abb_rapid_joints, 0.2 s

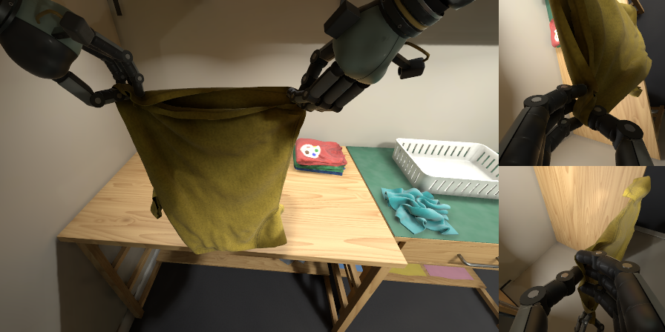R joints 145 45 -93 113 -67 26 -12, 501 -76 510, 51 46 -73, -82 1 -57, 0, tips 0 -6 143, 23 2 144, 0 11 148, -23 3 144. L joints 155 60 -103 113 -75 29 129, 502 224 512, 57 -37 -73, -66 31 -68, 0, tips 0 4 142, 23 -3 144, 0 -12 147, -23 -3 144. Torso joints 661. Base. Head 2 36. Camera 141 4 623, 81 3 -59, 4 -100 0
T_ROB_R: MoveAbsJ [145.0,44.8,-93.1,113.0,-66.6,25.8,-11.8], vmax, fine, tool0;
T_ROB_R: g_MoveTo 0.0;
T_ROB_R: Set_thumb [0.0,-6.2,143.0];
T_ROB_R: Set_index [23.0,2.3,143.8];
T_ROB_R: Set_middle [0.0,10.6,147.5];
T_ROB_R: Set_ring [-23.0,2.9,144.2];
T_ROB_L: MoveAbsJ [155.2,59.7,-103.2,113.2,-75.2,28.7,129.2], vmax, fine, tool0;
T_ROB_L: g_MoveTo 0.0;
T_ROB_L: Set_thumb [0.0,4.1,142.0];
T_ROB_L: Set_index [23.0,-2.8,144.3];
T_ROB_L: Set_middle [0.0,-12.0,147.4];
T_ROB_L: Set_ring [-23.0,-2.6,144.2];
Set_torso [660.6];
Set_base [0.0,0.0,0.0];
Set_head [2.1,36.0];

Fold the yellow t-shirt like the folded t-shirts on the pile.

T_ROB_R: MoveAbsJ [145.0,44.9,-93.1,113.0,-66.6,25.8,-11.8], vmax, fine, tool0;
T_ROB_R: Set_thumb [0.0,0.9,139.6];
T_ROB_R: Set_index [23.0,2.6,143.8];
T_ROB_R: Set_middle [0.0,0.5,143.8];
T_ROB_R: Set_ring [-23.0,2.4,143.6];
T_ROB_L: Set_thumb [0.0,-1.2,139.7];
T_ROB_L: Set_index [23.0,-2.4,143.5];
T_ROB_L: Set_middle [0.0,-2.7,144.0];
T_ROB_L: Set_ring [-23.0,-2.5,144.2];
Set_base [0.0,0.1,0.0];
Set_head [2.1,36.1];
